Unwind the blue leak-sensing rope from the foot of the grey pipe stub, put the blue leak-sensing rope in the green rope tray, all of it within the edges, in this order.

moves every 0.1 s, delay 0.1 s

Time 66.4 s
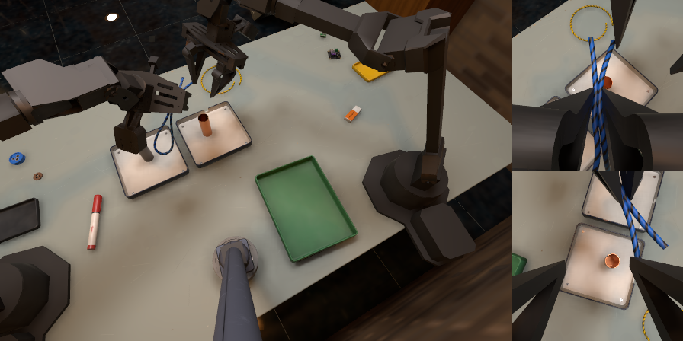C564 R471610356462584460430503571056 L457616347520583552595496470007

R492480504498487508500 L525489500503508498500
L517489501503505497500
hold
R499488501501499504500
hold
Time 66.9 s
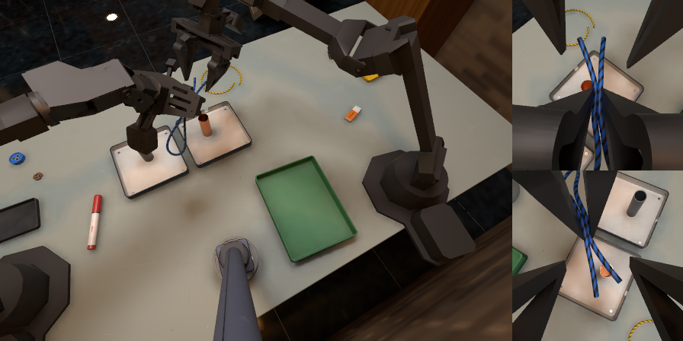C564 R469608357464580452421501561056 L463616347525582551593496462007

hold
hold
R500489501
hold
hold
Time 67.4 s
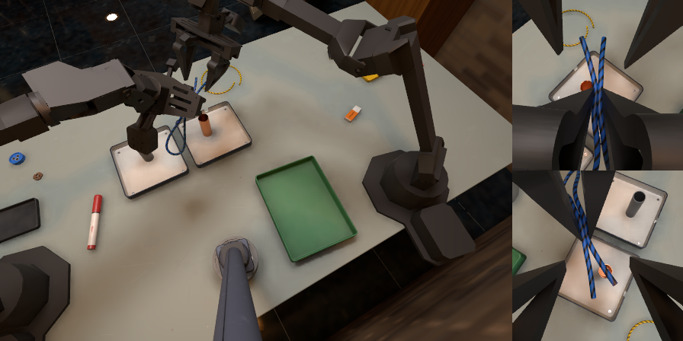C564 R468608357464580452421500561056 L463616347525582551592496462007

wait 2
R500492498
R499496496
R498503491
R498505487501499504500
R498501484
R499495485
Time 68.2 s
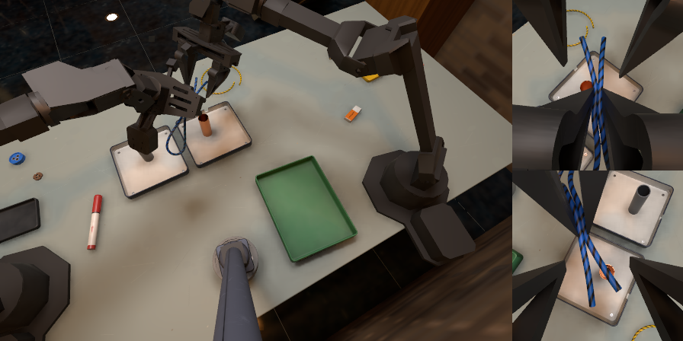C564 R468612357464580452421501561056 L463616347525582551592496462007

R499488488
hold
R500481495
hold
R500480496502499504460
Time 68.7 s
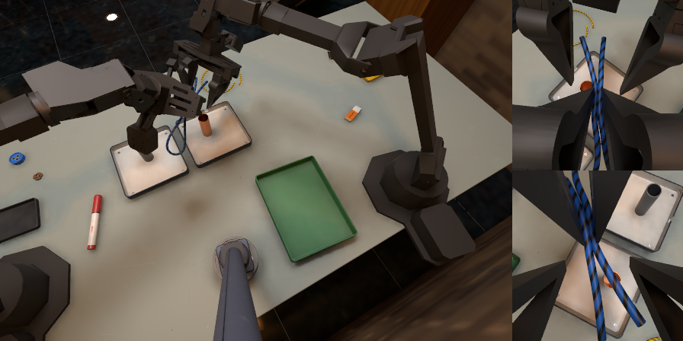C564 R467617354464580452421501561056 L463616347525582551592496462007

R500479496502499504460
R500479496502499504460
R500479497502499505460
R500479497502499505467
hold
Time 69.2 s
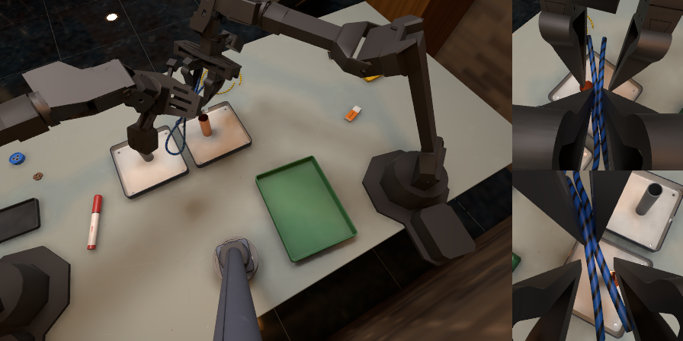C564 R468617353465580451421502561028 L463616346525582551592496462007

hold
hold
hold
hold
hold
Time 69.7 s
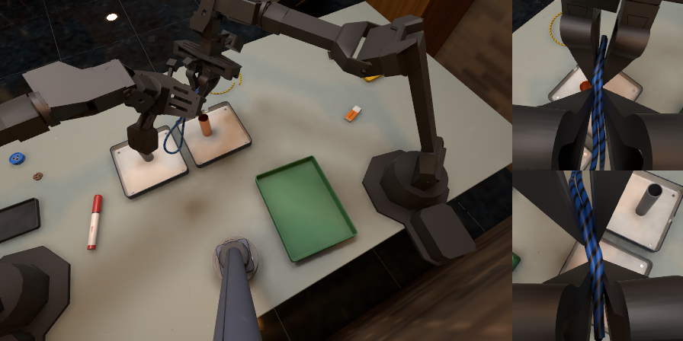C564 R468617353464580451420501560001 L464616346525582551592496462007

hold
hold
R500480496502500504531
hold
hold
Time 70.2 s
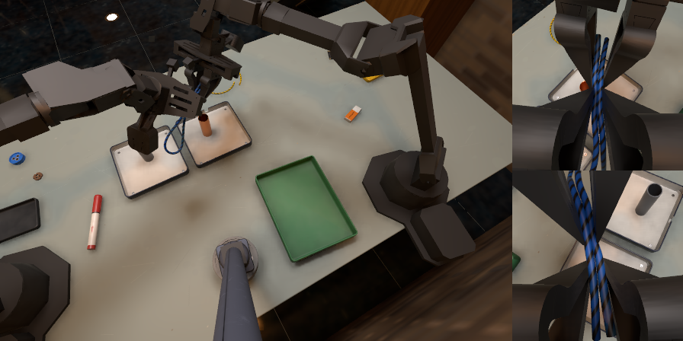C564 R468617354464580452420501561013 L464616346525582551592496462007

hold
hold
hold
R500477498
R501472500
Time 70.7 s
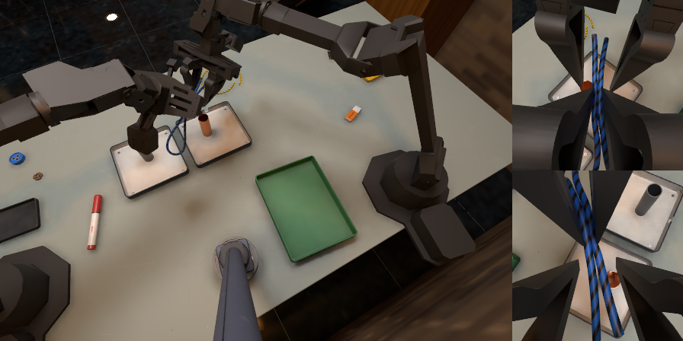C564 R467617354464580452420501561032 L464616346525582551592496462007

R501466502502501505500
R501464505
R501466506
R501470506
hold
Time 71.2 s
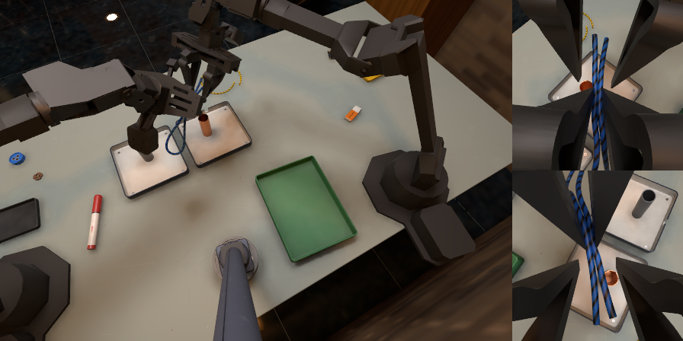C564 R468612354464580452421501561032 L464616346525582551592496462007

hold
hold
R500483502501501503468
hold
hold
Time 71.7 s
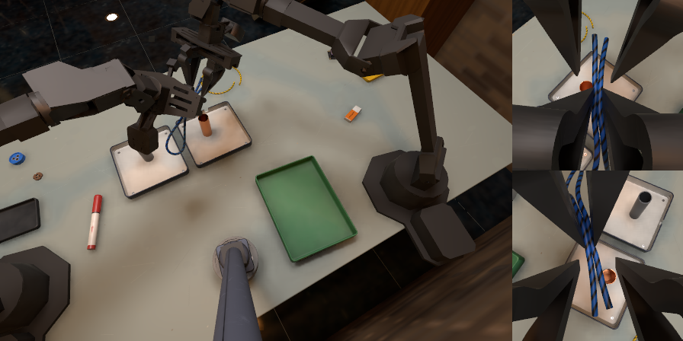C564 R468611355463580452421500561027 L464616346525582551592496462007

hold
hold
hold
hold
hold
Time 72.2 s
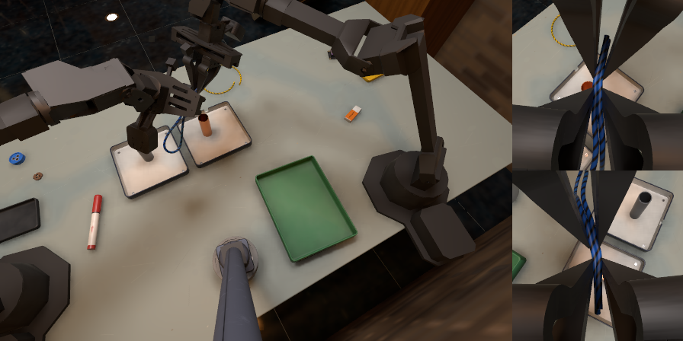C564 R468610355464580452421500561007 L463616347524582551593496463007

hold
hold
hold
L506489499502502498523
hold
hold
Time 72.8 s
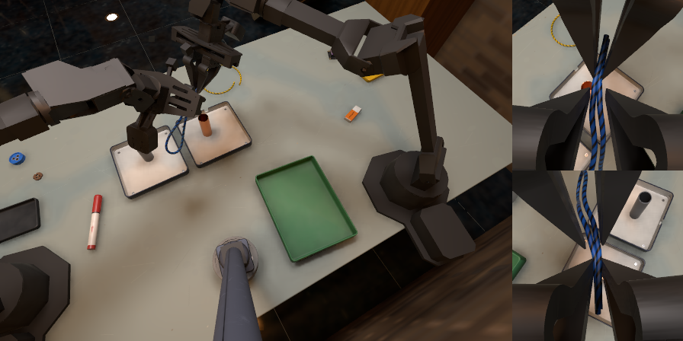C564 R468610355464580452421500561006 L463616347525582551592496462018

hold
hold
hold
R500487503 L504485498
R503487506 L502478494
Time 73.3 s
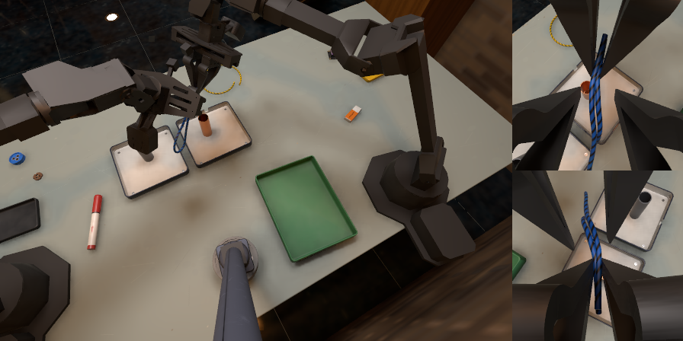C564 R468610355463580452421500561006 L463616347525582551592496462030

R511488509502500504500 L498468483502500498500
R523490510502497504500 L491457469
R536489502504494504500 L484451456
R546487486506490505500 L478459446
R552489470508486505500 L476470447503500498500
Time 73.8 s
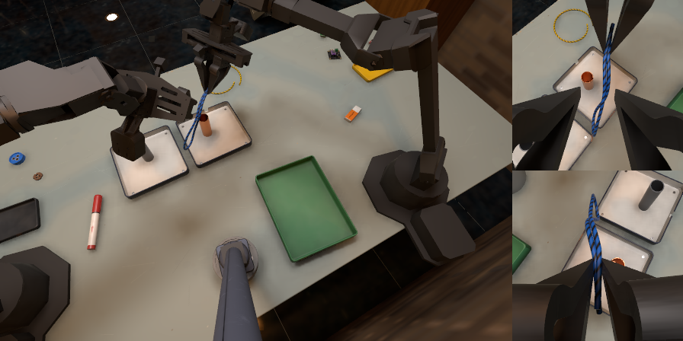C564 R475613357466580451418500558006 L460608337524583551593496462030

R555493460509483506500 L478479455
R555497455510481507500 L483485468502500499500
R554499453511480508500
R552501454511480509500
R551501456511480509500 L497490497
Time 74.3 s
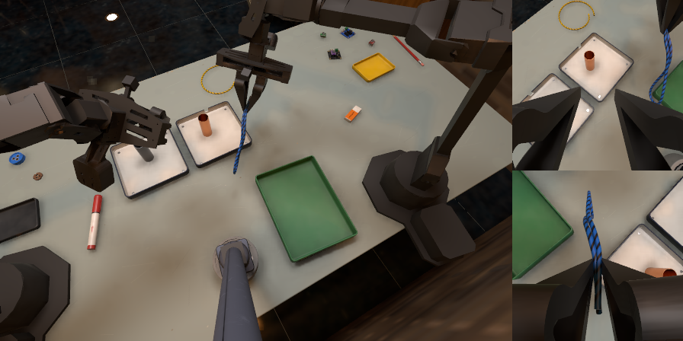C564 R496615342473584453407490536006 L454604323524583551593497462030

R549501458511480510500
R547500460511479510500
R543502462510481510500
R539506463509483509500
R534514463507488508500
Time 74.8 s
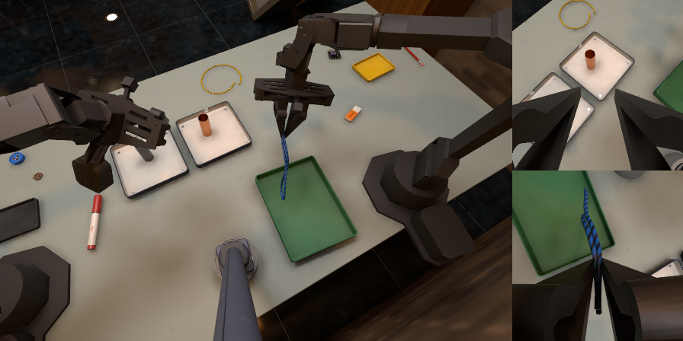C564 R515618326476587457403477507006 L453605323523583551593497462030

R529524462505492506500
R523527465
R518523472
R512514481
R507505489500500502500
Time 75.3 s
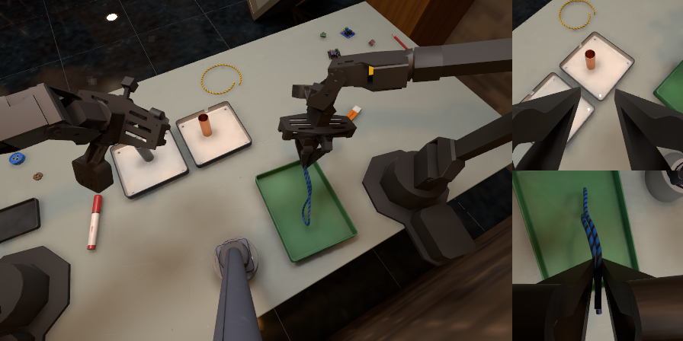C564 R525628314477588459404473497006 L453605323523583551593497462030

hold
R500496497
hold
R499497498499500503500
R499501497497501503500
